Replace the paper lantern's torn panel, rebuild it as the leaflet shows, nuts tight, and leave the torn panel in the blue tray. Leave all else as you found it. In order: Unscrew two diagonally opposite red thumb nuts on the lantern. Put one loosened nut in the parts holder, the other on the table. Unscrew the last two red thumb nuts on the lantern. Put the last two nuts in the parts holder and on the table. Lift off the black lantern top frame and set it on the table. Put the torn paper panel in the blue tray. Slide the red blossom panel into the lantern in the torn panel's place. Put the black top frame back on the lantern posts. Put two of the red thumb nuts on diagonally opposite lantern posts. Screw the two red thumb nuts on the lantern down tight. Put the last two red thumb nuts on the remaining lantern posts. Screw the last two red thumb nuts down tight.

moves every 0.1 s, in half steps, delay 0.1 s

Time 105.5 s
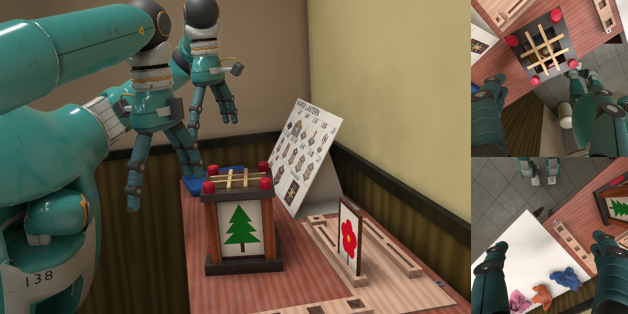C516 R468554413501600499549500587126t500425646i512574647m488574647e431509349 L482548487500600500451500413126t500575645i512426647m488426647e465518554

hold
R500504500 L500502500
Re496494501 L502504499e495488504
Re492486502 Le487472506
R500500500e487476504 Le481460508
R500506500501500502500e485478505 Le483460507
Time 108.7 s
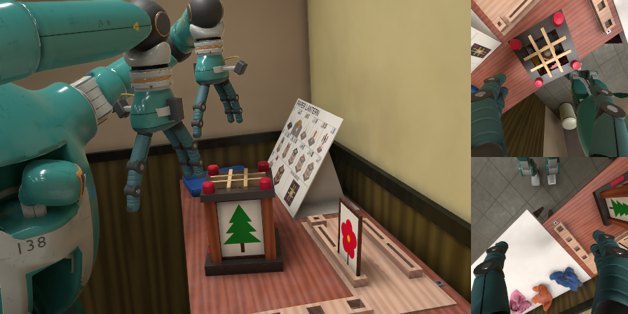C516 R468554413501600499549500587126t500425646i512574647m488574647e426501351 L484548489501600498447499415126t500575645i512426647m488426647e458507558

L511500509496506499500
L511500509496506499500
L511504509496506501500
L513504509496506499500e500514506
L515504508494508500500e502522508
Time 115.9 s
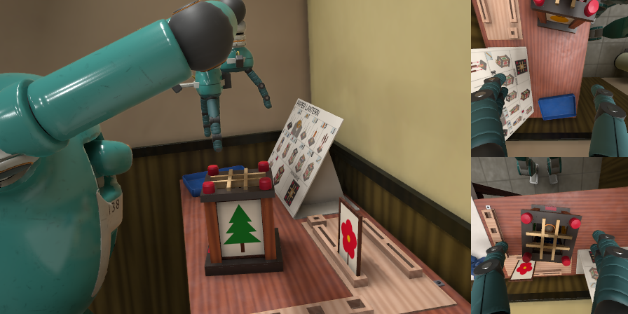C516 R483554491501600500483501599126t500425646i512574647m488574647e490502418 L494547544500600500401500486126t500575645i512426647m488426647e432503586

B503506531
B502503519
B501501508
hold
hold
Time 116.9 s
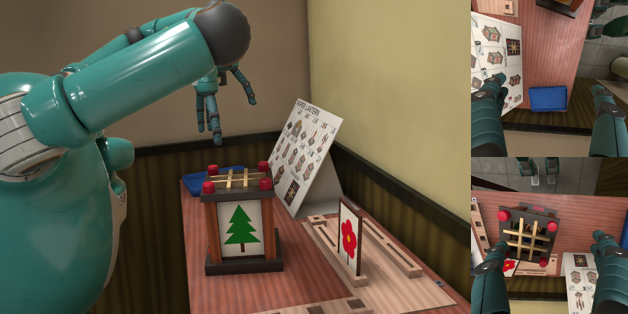C516 R481554500501600500481500598126t500427646i512571647m488571647e493501426 L488547553500600500403500478126t500573646i512429647m488429647e426503590

R499500475500564500500t500510499i500490499m500490499 L518500457t500490500i500511500m500511500
R499500469500574500500t500507499i500490499m500490499 L521500446t500493500i500511500m500511500
R498500465500578500500t500506500i500489500m500489500e496476466 L525500438t500494500i500511500m500511500
R497500463500580500500t500506500i500488500m500488500e494474464 L527500436t500495500i500511500m500511500
R497498463501582502500t500506500i500487500m500487500e493476462 L525500436t500494500i500511500m500511500
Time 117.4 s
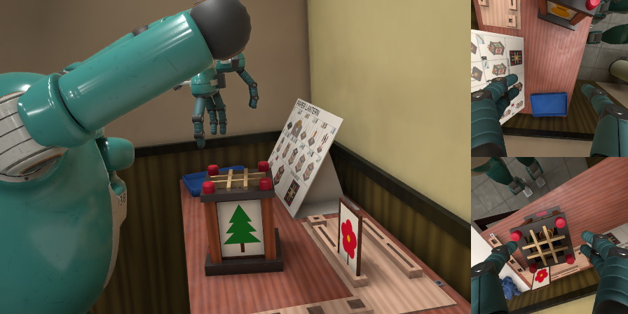C516 R480554492501600500542500591094t500442645i512553646m488553646e493496417 L493547540500600500403500478093t500558646i512447647m488447647e436502583

R498498465501582502500t500507500i500488500m500488500 L525500436t500493500i500511500m500511500
R498500465498580501500t500508500i500488500m500488500 L525502436t500492500i500511500m500511500
R498500465498580501500t500509500i500488500m500488500 L525500436t500491500i500512500m500512500
R495500464500582500500t500509500i500488500m500488500 L525498436t500491500i500512500m500512500e538490453
R495500464500580500500t500509500i500488500m500488500 L525500436t500491500i500512500m500512500
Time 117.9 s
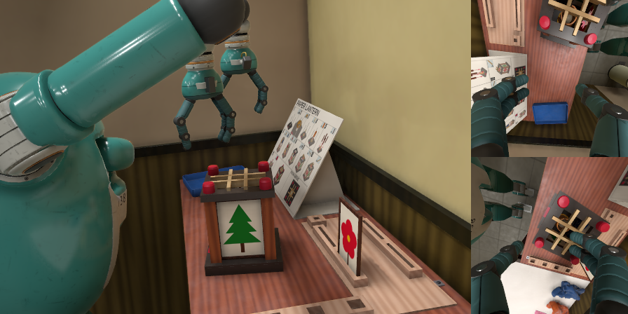C516 R480554483500600500593500537065t500453646i512535647m488535647e491491408 L500547523500600500403500478066t500547646i512464647m488464647e448501571

R498500465498580501500t500509500i500490500m500490500e486478469 L525504436t500492500i500511500m500511500
R499506467498582501500t500512500i500495500m500495500e486478467 L525518438t500489500i500506500m500506500
R497514468500582500500t500512500i500497500m500497500e486482469 L524532441t500488500i500505500m500505500
R498530473500580500500t500512500e491490478 L521556446t500488500
R499544482498576501500t500503499i500495499m500495499e497496490 L518570455t500496499i500505499m500505499
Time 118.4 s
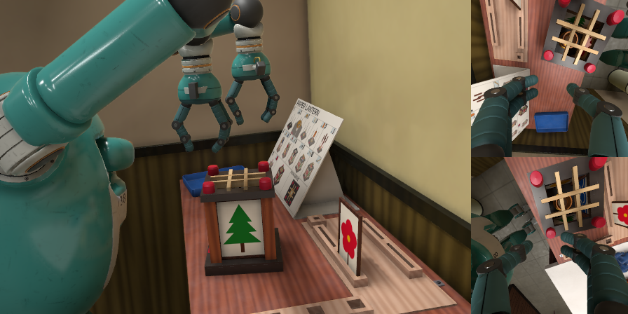C516 R479556474500600500593500464039t500469646i512525647m488525647e487486400 L506551506500600500403500478039t500532646i512476647m488476647e457503559

R499544490498562501500t500513496i500487497m500487497e502502499 L512568471t500486495i500512496m500512496
R499536496500546500500t500504499i500498499m500498499e501502504 L506550484t500496500i500499500m500499500
R500520500500526500500t500514497i500493498m500493498 L502526493
Rt500497502i500507502m500507502 Lt500503502i500494502m500494502
R500502500 L500504500
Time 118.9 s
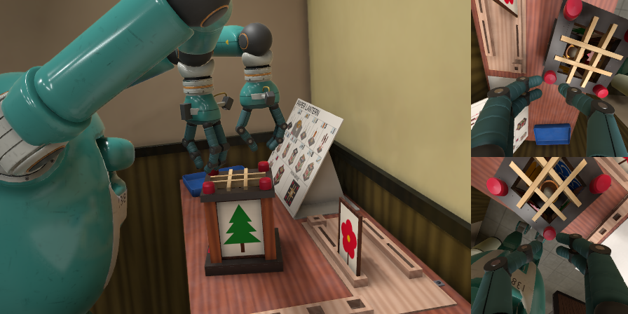C516 R479565472500600500570500428018t500482643i512517645m488517645e487487400 L509564500500600500403500478028t500524645i512478646m488478646e460508556

hold
hold
hold
R499512502500524500500 L496514501500524500500
R499524504500546500500 L493530504500544500500
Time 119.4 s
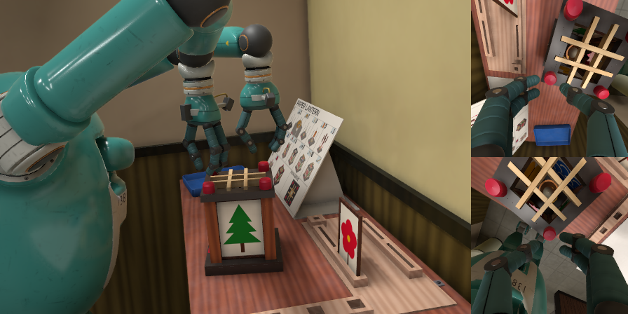C516 R479565472500600500568500427031t500476645i512523647m488523647e488487401 L509565500500600500402500479030t500525646i512477647m488477647e460509556

R501536504500552500500 L493544504500544500500
R501540504500544500500t500504500i500495500m500495500 L497542503500532500500t500495500i500505500m500505500
R501534502500526500500 L498532501500516500500
R501520502t500505500i500495500m500495500 L500518500500506500500t500495500i500506500m500506500
R500508500t500505500i500495500m500498500 L500508500t500495500i500506500m500506500
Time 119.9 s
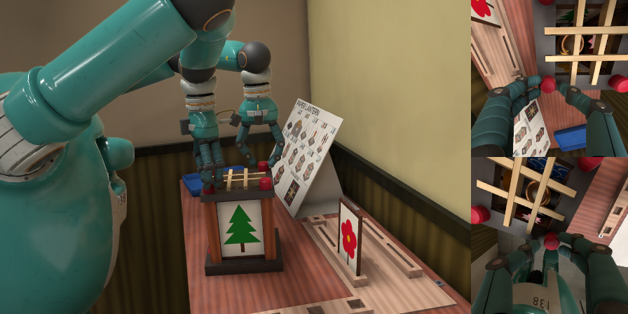C516 R479574473500600500538500408024t500479645i512520647m488520647e489488404 L508574501500600500400500508023t500521646i512481647m488481647e461514558

R498504501500500500500t500504500i500495500m500499500 Lt500495500i500506500m500500499
Rt500504500i500499500m500500499 Lt500499499i500502499m500502499
Rt500504498i500495498m500495498 Lt500489495i500509496m500510496
Rt500514494i500487495m500486496 Lt500479490i500517493m500518494
R500500500500498500500t500523488i500479491m500479492 L498500501500498500500t500476489i500519492m500520493
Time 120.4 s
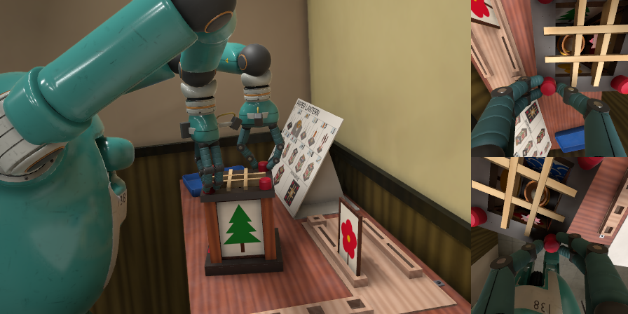C516 R479574473500600500538500408018t500483645i512517647m488519646e489489404 L508575501500600500400500509017t500517645i512483646m488483646e461515558

R500500500500492500500t500525486i500478490m500477491 L498498501500492500500t500477489i500519492
R498498501500474500500t500525487 L500498500500474500500m500519492
R498498501502452499500i500480491e503506497 L500498500500450500500i500520492
R498496501502420499500 L502498499500420500500t500475487i500521491m500520491e499486496
R498496499502394499500 L502496499500394500500m500521491
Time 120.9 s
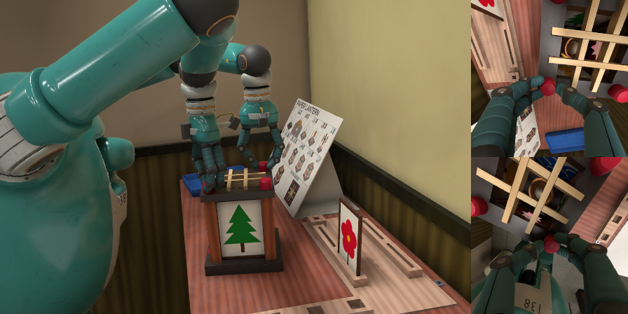C516 R479575473500600500561500421015t500485644i512515646m488518646e490490403 L508575501500600500402500482015t500516645i512484646m488484646e461513558

R498496499502382499500 L502496499500382500500i500521491
R498498499502378499500e510524493 L502498499499378498500
R498496499502380499500 L502496501499380498500
R498496499502380499500 L502496501500380500500
R499498498500378500500e508522493 L502498501500378500500e498478492
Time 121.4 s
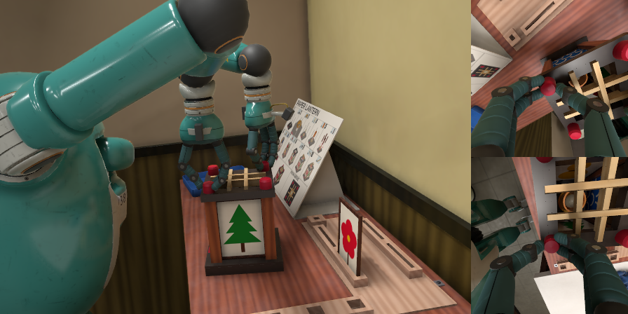C516 R478574472500600500599500517015t500485644i512515646m488518646e493498401 L508575500500600500470500405015t500516645i512484646m488484646e460510557

R499498498500378500500 L501496502500378500500
R499496498502378499500 L501496502500378500500
R501496498502380501500e506518492 L501498502500380500500
R501498498502378501500 L501496502499378498500
R502498499502380499500 L499496502499380498500e494476493
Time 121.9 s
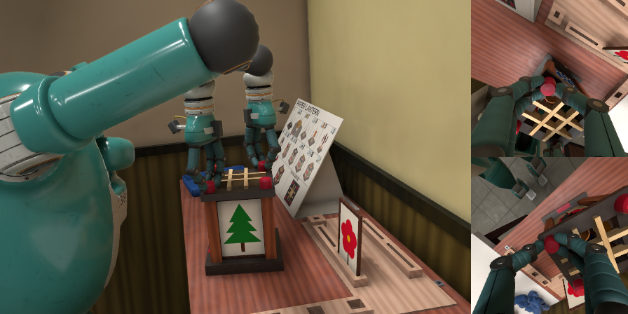C516 R479574471500600500528500596015t500485644i512515646m488518646e495503399 L509575501500600500572500431015t500516645i512484646m488484646e460505556

R502496501502380499500 L499496502500380500500
R501496502502380499500 L499496502500380500500
R501496502502380499500e506516498 L498498501500380500500
R502496501502378499500t500519492i500484494m500483494 L498496501500380500500t500480491i500516494m500516494e495474489
R502496501502378499500t500507497i500495498m500494498 L496496501500378500500t500493497i500506498m500506498
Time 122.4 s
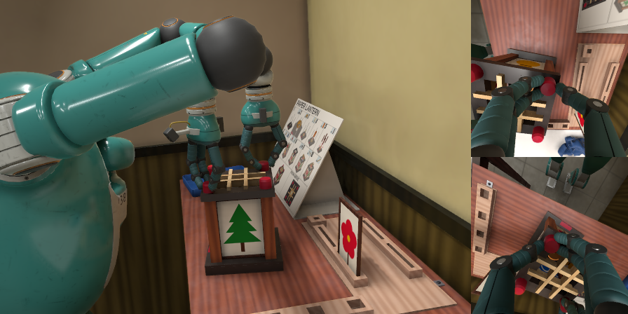C516 R479575471500600500426500568015t500485644i512515646m488518646e497509399 L509575501500600500594500534015t500516645i512484646m488485646e458499553

R501496502502382499500t500499500i500501500m500501500 L496496499499382498500t500501500i500499500m500499500
R501498502500402500500t500498500i500502500m500502500e502510501 L498498499499402498500t500502500i500498500m500498500
R500498500500434500500t500497500i500502500m500503500 L498498501500434500500t500502500i500497500m500497500
R499498498500488500500t500496500i500503500m500504500 L500498500500490500500t500503500i500496500m500496500
R499500498500538500500t500495500i500505499m500504499 L500502500501542502500t500505500i500494500m500495500
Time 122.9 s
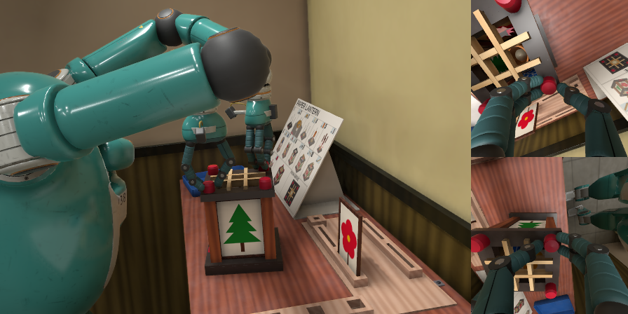C516 R480574472500600500400500492022t500481645i512519647m488521647e498512399 L508574501500600500538500592022t500520645i512481647m488481647e457495551

R498500499498580501500m500502500 L500500500501584502500
R498500501498608501500t500497501i500503500e496480501 L502498499500610500500t500502500i500497500
R498498501498618501500 L502498499500618500500
R498498499498620501500 L502500499500620500500e504518507
R498498499500620500500 L501500498500620500500
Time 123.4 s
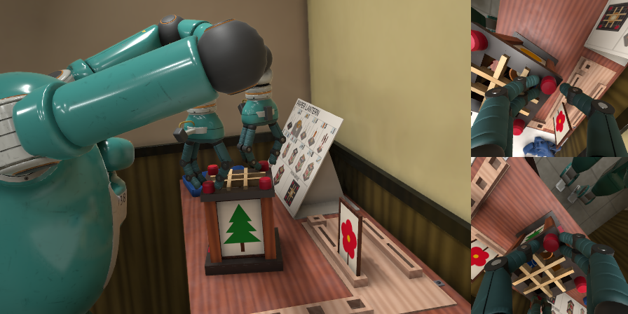C516 R479574472500600500428500569030t500476645i512523647m488524647e497507399 L508574501500600500595500530031t500525646i512477647m488477647e459501554

R499498498500622500500e492476500 L499498496500622500500
R498500501498620501500 L499500498500620500500
R498500501498620501500 L499498498500620500500
R498500501498620501500e492476502 L499498498500622500500
R498500501498620501500 L498500499502622499500
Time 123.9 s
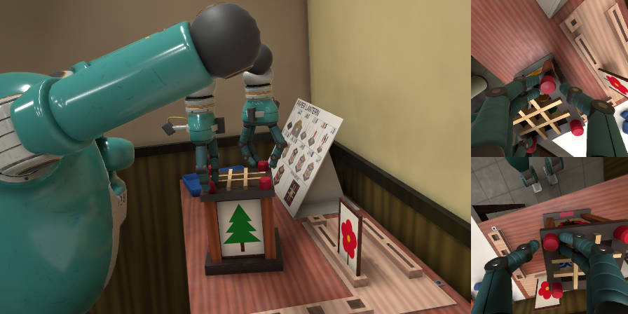C516 R479574472500600500531500595031t500476646i512523647m488524647e495502400 L508574501500600500569500427031t500524646i512477647m488477647e460506556

R498498501498620501500 L498502499502622499500e501512504
R498498501500622500500 L498500501500622500500
R501500502499622498500 L498500501501622502500
R501502502498620501500e490476509 L498500501501620502500
R501500502498620501500 L498500501500620500500
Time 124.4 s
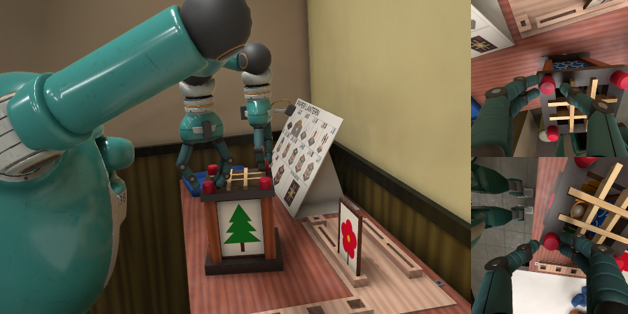C516 R478574472500600500599500514031t500476646i512523647m488524647e492495401 L508574501500600500464500407031t500524646i512477647m488477647e461510557

R501500502498620501500t500504500i500496500m500496500 L498502501500620500500t500496500i500504500m500505500
R499502502498620501500t500505500i500495500m500495500e486474510 L498502501500622500500t500495500i500505500m500506500e499510504
R501504502498618499500t500505500i500495500m500495500 L499504502501620502500t500495500i500505500
R501502502498596499500t500505500i500495500m500495500 L499502502500598500500t500495500i500505500m500501500
R500504500500570500500t500505500i500495500m500495500 L500504500500574500500t500495500i500505500
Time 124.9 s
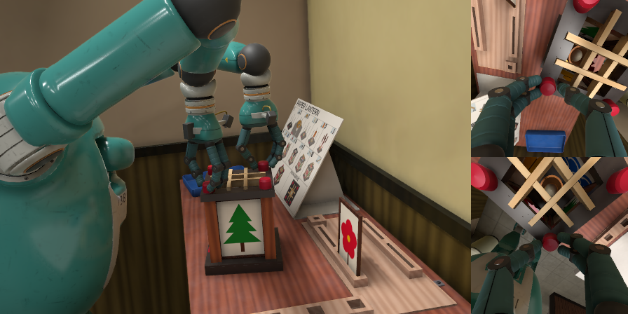C516 R479574473500600500560500420021t500480646i512519647m488519647e489489404 L508575501500600500401500489021t500520646i512481647m488482647e461514559

R501502498500538500500t500499500i500499500m500495500 L500502500500542500500t500495500i500501500
R499502498500514500500t500506498i500496499m500496499 Lt500496499i500504499m500505499
Rt500517492i500488495m500489495 Lt500485493i500511495m500514495
Rt500527487i500482492m500483492 L502500499t500476487i500520491m500521491
R500500500500494500500t500523489i500483493m500485494 L501500498500496500500t500480490i500516494m500517493
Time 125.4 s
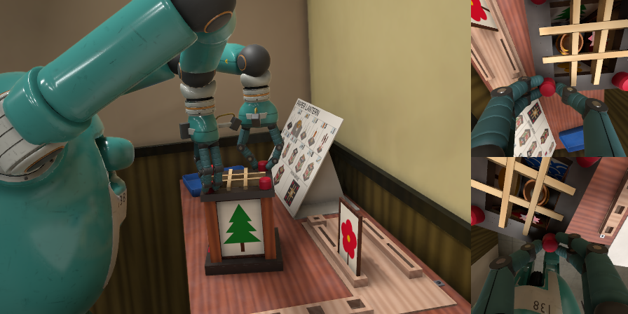C516 R479575473500600500538500408016t500483645i512516646m488515646e489489404 L507575501500600500401500514015t500516645i512484646m488483646e461515559

R500498500500474500500t500520491i500486494m500488495 L499498498500474500500t500482491i500513495
R500498500502448499500 L499498498500448500500t500479489i500515494m500517493
R499498498502418501500e507514494 L501498498500418500500t500478488i500516493m500519492
R499498498502394501500 L501498498500394500500t500477488i500517493e498482494
R499498498502384499500 L501498498500382500500m500520492
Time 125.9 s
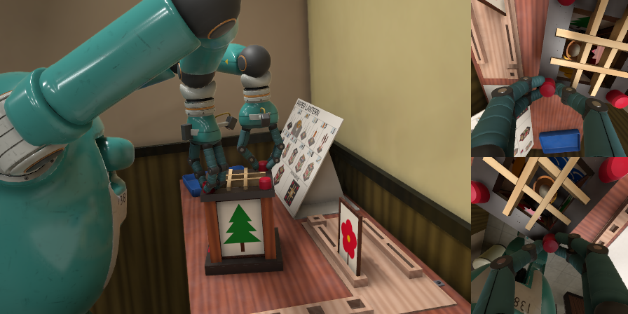C516 R479575473500600500576500435015t500483645i512516646m488514646e491492403 L508576501500600500405500468013t500515645i512485646m488483646e461513558

R499498498502380499500 L501498498500380500500t500476487i500518492m500521491
R500498500502378499500 L501498498500380500500t500475486i500519492
R502498499502380501500t500521490i500484494e510522491 L502498499499380498500
R502498499502380501500 L502498499499380498500e498480494
R502498499500378500500t500523489i500482494m500485494 L502498499500378500500
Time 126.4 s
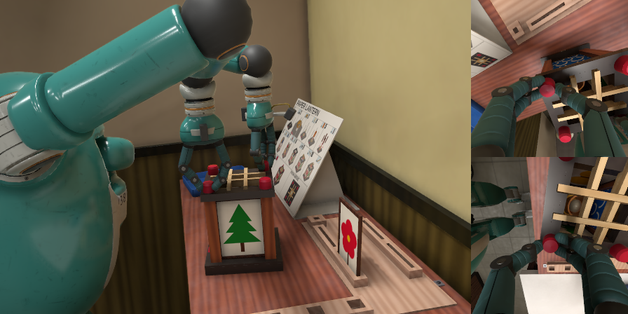C516 R479575472500600500592500539015t500483645i512516646m488514646e494499401 L508576500500600500486500401013t500515644i512485646m488483646e461509557

R502498499502378499500t500526487i500480492m500483493 L502498501498378501500
R502498501502378499500t500525487i500481492m500484493e507520496 L502496501498378499500
R501498502502380499500t500526487i500481492m500483493 L502496501499378498500
R501496502500380500500t500527485i500480491m500483492 L501498502500380500500e495476491
R501496502500380500500 L501496502500380500500
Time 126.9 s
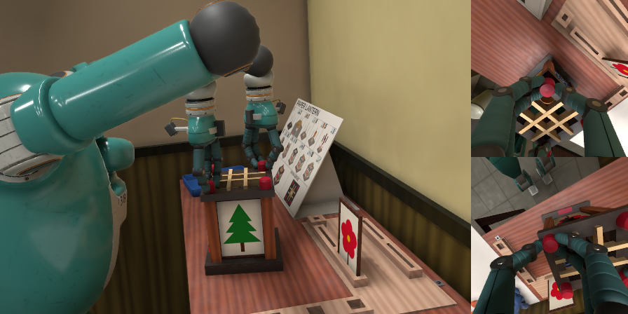C516 R479575472500600501506499600014t500484645i512516646m488514646e496505400 L509575501500600500583500444013t500515644i512485646m488483646e460505555

R501498502500378500500 L501496502499378498500
R501496502502378499500e505516503 L501496502499380498500
R501496502502378499500t500520491i500484494m500487495 L499496502499380498500t500481491i500515495m500517494
R499496502502378499500t500507497i500494498m500495498 L499496502499378498500t500493497i500505498m500506498e493472490
R499496502500384500500t500499500i500501500m500501500 L498496501501382498500t500501500i500499500m500499500
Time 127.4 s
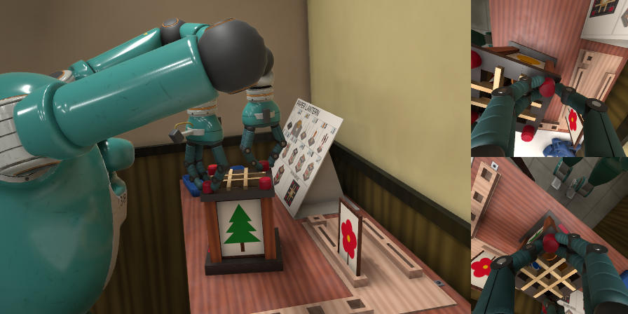C516 R479575472500600501413499549014t500484645i512516646m488514646e498510399 L509575502500600500587500550014t500515645i512485646m488483646e458499553

R499498502500404500500t500498500i500502500m500502500 L498498501502404499500t500502500i500498500m500498500
R498498501500434500500t500497500i500503500m500503500e501504502 L498498501500436500500t500502500i500497500m500497500
R500498500500486500500t500497500i500503500m500504500 L500498500500486500500t500503500i500496500m500496500
R499498498500538500500t500495500i500505500m500507500 L502498499500538500500t500506500i500493500m500495500
R501500498500582500500i500504500 L502500499501582502500t500506500i500494500m500497500
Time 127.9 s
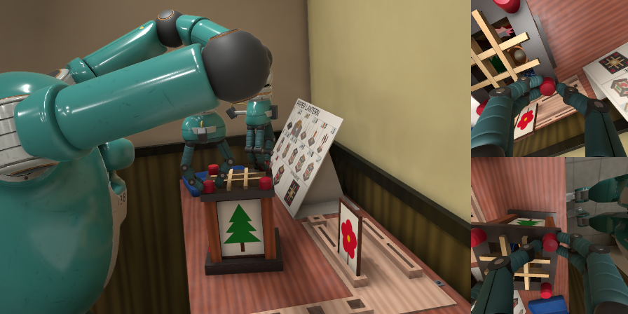C516 R479574473500600500400500498023t500479645i512520646m488518646e498511400 L509575502500600500550500587022t500519645i512481646m488479647e458497552

R501496498498606499500e496478499 L499496498500606500500i500496500
R499496496498618501500 L499496498500618500500i500499500
R497496497498620501500 L499496498500620500500
R497498497498622501500e494476500 L499498498501622502500
R499498498498622501500 L499498498501622502500e504516505
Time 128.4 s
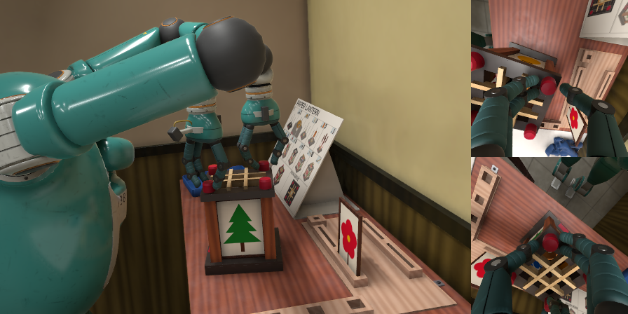C516 R479574472500600500444500583031t500475645i512523646m488523646e496506400 L509574501500600500600500505031t500525645i512476646m488477647e459503555

R498500501498620501500 L499500498500620500500
R498498501500620500500 L499498496500620500500
R498502501498622501500 L498502499500622500500
R498498501498620501500e491474505 L499500498500620500500
R498500501498620499500 L498500501500620500500
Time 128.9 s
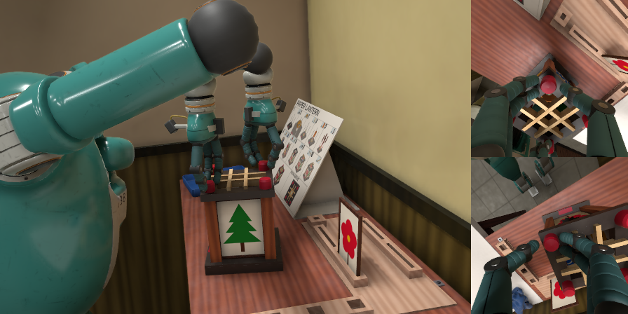C516 R479574472499600500551500586031t500475645i512523646m488524646e494500400 L509574501500600500548500412031t500525645i512476646m488477647e460508556

R498500501498620499500 L496500499500620500500e501510504
R499500502500620500500 L498498499500620500500
R499498502500622500500e489474505 L498498501500622500500
R501500502498620501500 L498504501501620502500
R501502502498620501500t500504500i500496500m500496500 L499502502501620502500t500496500i500504500m500504500
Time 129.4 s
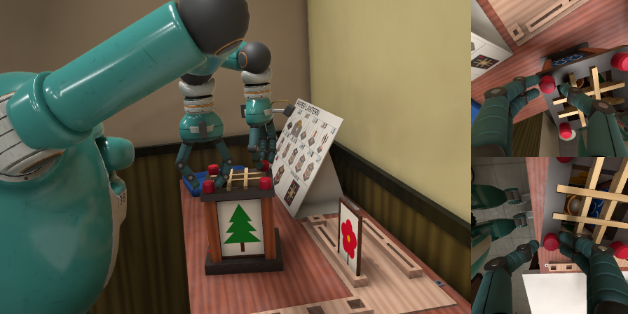C516 R478574472500600500600500493031t500475645i512523646m488524646e492494402 L508574501500600500442500419031t500525645i512476646m488477647e461512558

R501500504498620501500t500505500i500495500e486472508 L501500502500620500500m500505500
R500504500498616501500m500496500 L499504502500616500500t500495500i500504500m500505500
R501502502499596498500t500505500i500495500m500496500 L498504501500596500500t500496500i500504500m500505500
R500506500500570500500t500505500i500495500m500496500 L500506500500570500500t500496500i500504500m500501500
R502502499500538500500t500505500i500501500m500496500 L499502498500538500500t500496500i500505500m500499500
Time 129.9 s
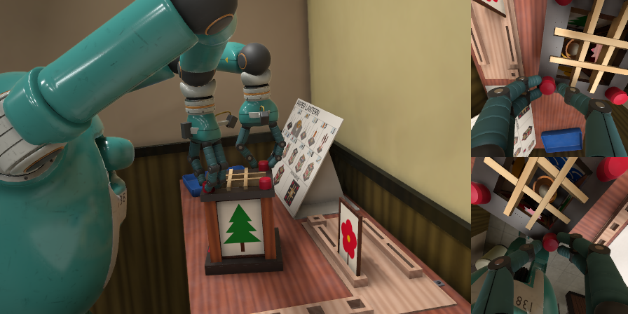C516 R479574473500600500549500413020t500481645i512518647m488519646e489488404 L508575501500600500400500503021t500519645i512481646m488482647e461515559

Rt500501500i500499500m500499500 Lt500501500i500501500m500501500
Rt500511495i500492497m500493497 L499500498t500491496i500507497m500509497
Rt500521490i500483493m500485494 Lt500481491i500515494m500518494
R500500500500496500500t500522489i500482493m500484493 L499500498500496500500t500473486i500521491m500522491
R499500498500474500500 L498498499500476500500
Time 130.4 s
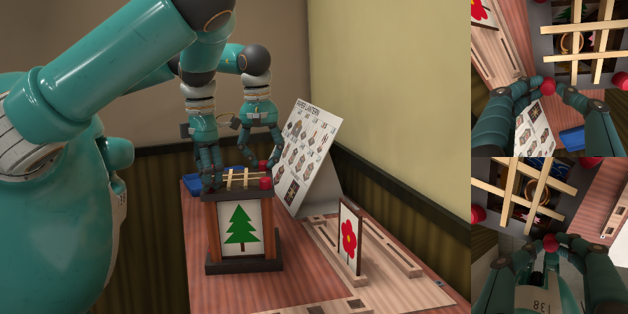C516 R479575473500600500539500408016t500483645i512516646m488516646e489488404 L508575502500600500401500514015t500516644i512484646m488484646e461516559

R499498498500448500500i500484494m500486495e504506499 L498498499500448500500i500520492m500521491e498488499
R499498498500416500500t500518492i500486495m500487496 L500498500500416500500
R499498498502392499500t500520491i500485494m500486495 L500498500500392500500t500478489i500518493m500519492
R499498498502382499500t500519491m500487495e512524490 L500498500500382500500t500482491i500515494m500516494
R501498498502380499500 L500498500500380500500t500479490i500517493m500518493
